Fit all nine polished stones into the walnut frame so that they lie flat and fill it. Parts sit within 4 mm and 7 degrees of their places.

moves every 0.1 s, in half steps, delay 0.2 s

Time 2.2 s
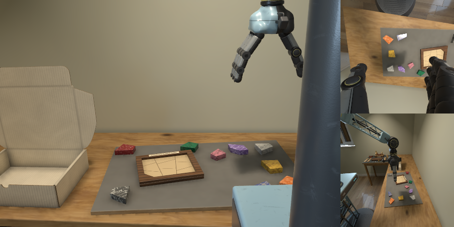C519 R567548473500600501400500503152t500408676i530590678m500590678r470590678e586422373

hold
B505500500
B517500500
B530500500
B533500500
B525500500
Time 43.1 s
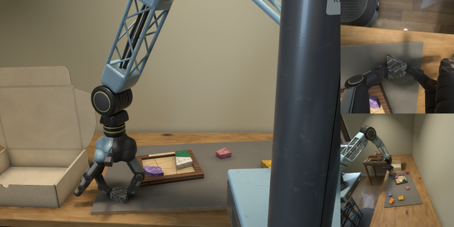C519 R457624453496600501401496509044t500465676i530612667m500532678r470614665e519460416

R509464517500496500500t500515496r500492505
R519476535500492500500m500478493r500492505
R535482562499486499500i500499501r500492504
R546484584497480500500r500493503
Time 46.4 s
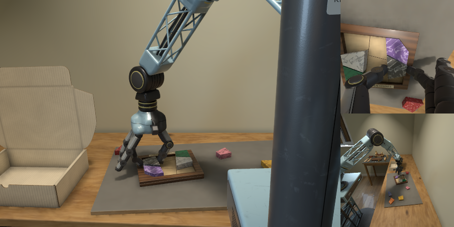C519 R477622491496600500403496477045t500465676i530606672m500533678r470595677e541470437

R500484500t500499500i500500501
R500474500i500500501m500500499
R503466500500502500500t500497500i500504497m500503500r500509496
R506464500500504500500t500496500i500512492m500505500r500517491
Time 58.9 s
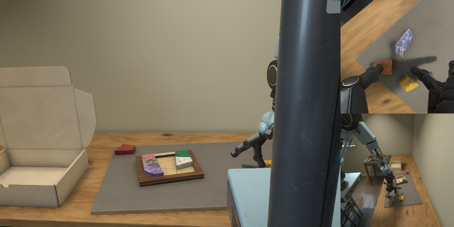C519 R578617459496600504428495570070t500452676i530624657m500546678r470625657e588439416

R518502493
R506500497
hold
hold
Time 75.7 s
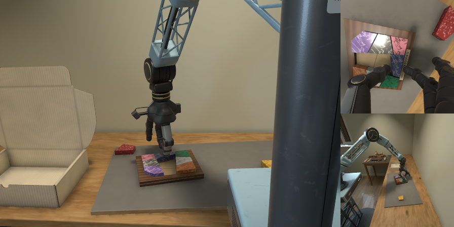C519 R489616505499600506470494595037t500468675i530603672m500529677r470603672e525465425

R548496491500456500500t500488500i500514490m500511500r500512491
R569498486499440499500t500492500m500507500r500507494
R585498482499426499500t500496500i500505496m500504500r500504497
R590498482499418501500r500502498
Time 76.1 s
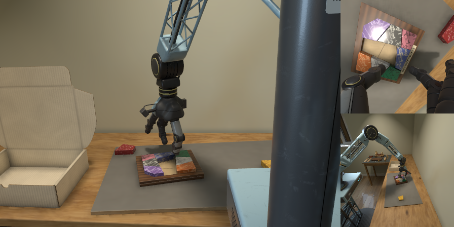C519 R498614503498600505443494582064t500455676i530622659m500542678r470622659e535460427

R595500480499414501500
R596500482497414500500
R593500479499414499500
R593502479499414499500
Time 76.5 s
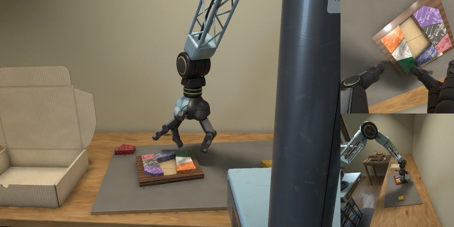C519 R518614498495600503406494533066t500454676i530624657m500544678r470624657e557455431

R595504480497414500500
R595504480497416500500
R595506480499416499500
R592504480500414500500
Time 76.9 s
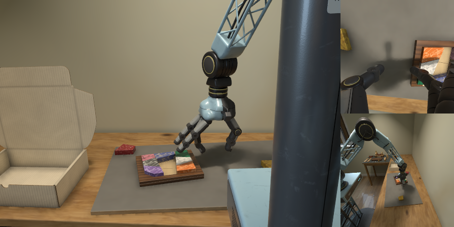C519 R538615494495600499405495471066t500454676i530625657m500544678r470624657e579454432

R592506480499414499500
R595508480499416499500
R593510479499416499500
R590508482500416500500e580510486
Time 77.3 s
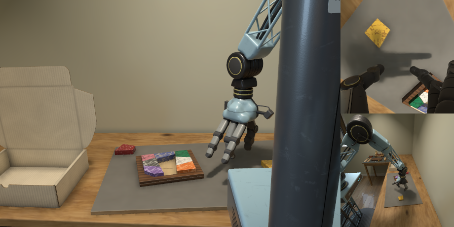C519 R557616489497600497441496420066t500454676i530625657m500544678r470624657e598455431

R580508483500426500500
R565508485499440499500
R545506488499458499500
R530504493500472500500
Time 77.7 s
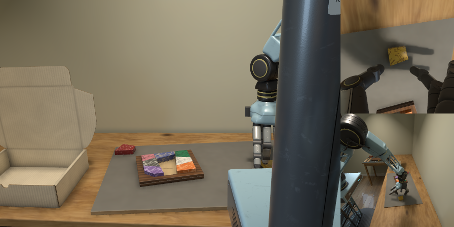C519 R574617485499600496491496400066t500454676i530625657m500544678r470624657e614457428

R514502497
R503502500500496500500
hold
R500500500
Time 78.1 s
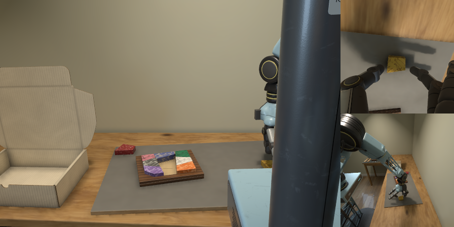C519 R578618484500600496505496400066t500454676i530625657m500544678r470624657e618458427

hold
hold
R497508500t500501500m500498500
R497518500t500505499i500498502m500493499r500498502
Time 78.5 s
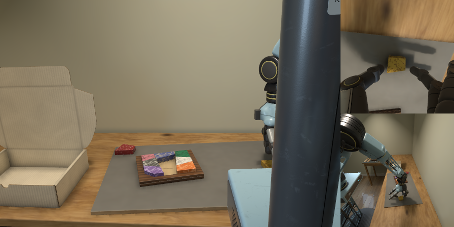C519 R578618484500600496504496400066t500454676i530625657m500544678r470624657e618458427

R497528500t500501500i500500499m500499500r500501500
R500530500t500505500i500499501m500494500r500498502
R500524500t500500501i500502498m500502501r500501499
R500516500t500499500
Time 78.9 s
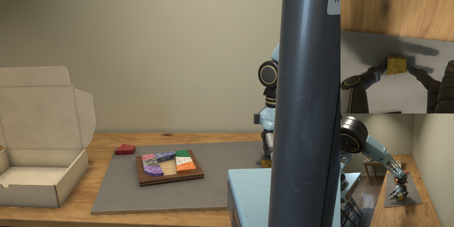C519 R578623484500600496504496400060t500457676i530622660m500540678r470624658e617461430

R500508500i500503497
Rt500499500r500503497
hold
Ri500503497
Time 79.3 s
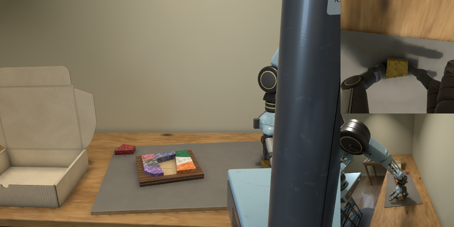C519 R578626484500600496504496400062t500456676i530622659m500541678r470622660e617462431

Rt500502500i500502498m500498500
Rt500505500m500495500r500503497
Rt500505500m500495500
Rt500505500i500503497m500494500r500503497
Rt500505500
Rt500507498i500502498m500488497r500502498
Rt500514496i500499501m500477493r500498501
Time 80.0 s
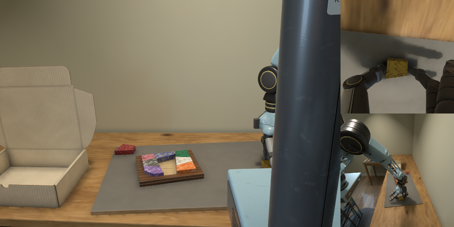C519 R578626484500600496504496400053t500461676i530621660m500537679r470621660e617462431

Rt500517495i500495504m500473491r500494504
R500498500t500516496i500493506m500476493r500493505
R500486500i500492506r500496503
R500470500t500515497i500493505r500499501
R499458499i500496503m500477494r500501499
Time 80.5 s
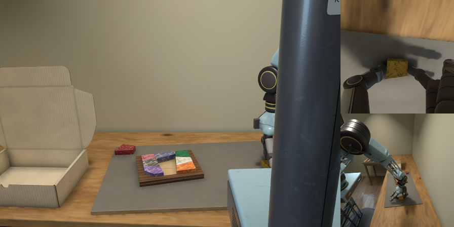C519 R578625484500600496504496400050t500462675i530615665m500535678r470609670e617462431

R496456499t500514497m500478494r500501499
R482466499
R460480498m500479494r500502499
R432486498
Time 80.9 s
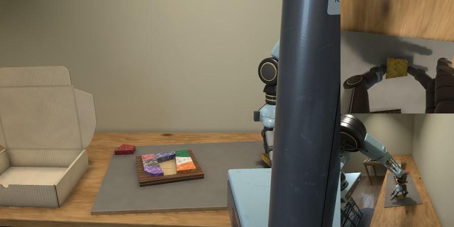C519 R577617484500600496504496400050t500462676i530608670m500535678r470605672e617457426

R405484497499498499500
R384484496
R371486495500498500500
R368490495
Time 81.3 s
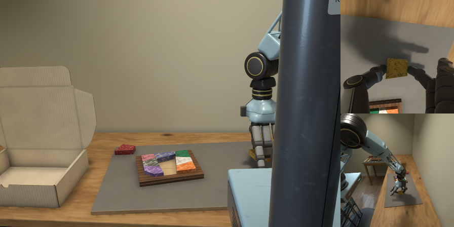C519 R561614484500600495505495400050t500462676i530609670m500535678r470607671e606456429

R368492495500498500500
R368498495
R367502493501498501500
R368506495501496501500
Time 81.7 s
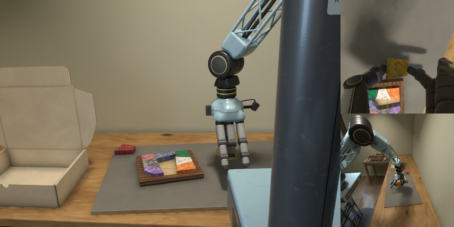C519 R533612483501600495506495400050t500462676i530609670m500535678r470607671e589458435

R371508495
R387512496
R407512496
R436510497501498501500
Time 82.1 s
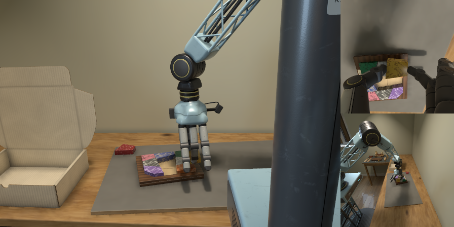C519 R505614482501600495508495400050t500462676i530609670m500535678r470607671e572464440

R460508498
R482504499
hold
hold
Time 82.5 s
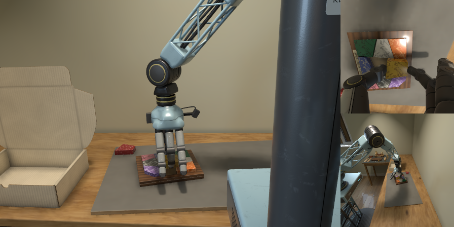C519 R493616482501600496509496400050t500462676i530609670m500535678r470607671e565467441

hold
hold
R500502500
R499508499
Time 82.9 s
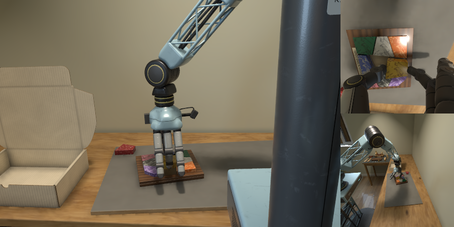C519 R493616482500600496509496400050t500462676i530609670m500535678r470607671e565467441

R499510499501500501500
R500510500
R500510500
R500510500
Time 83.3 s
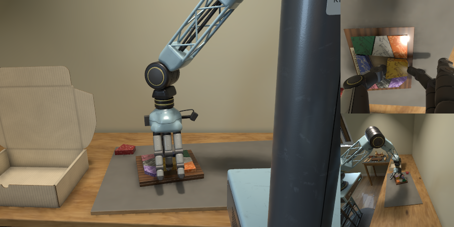C519 R492618481500600496509496400050t500462676i530609670m500535678r470607671e565468442

R500510500
R501510501
R501508499
R501504496
